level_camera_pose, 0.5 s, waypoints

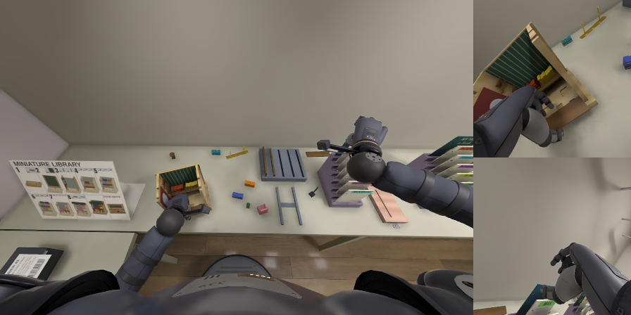R 399 373 401, 36 71 61, 36 -71 61, 28, tips 15 17 124, 15 77 125, 7 43 75, -10 40 66, -21 39 59. L -205 664 236, 0 100 0, 28 0 -96, 28, tips 15 -16 124, 15 -75 125, 6 -43 74, -10 -40 66, -21 -39 59. Base. Head 0 52. Camera 723, 0 79 62, 100 0 0
R600593350536571561536429561028t500500500i500500500m500500500r500500500l500500500 L449666309500600500528500404028t500500500i500500500m500500500r500500500l500500500 B500500500 E500500

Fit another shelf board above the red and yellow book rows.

R600593350536570562536429561028l500499499 L451671310499600503530503405030t500502500i500497500r500500501l500500501
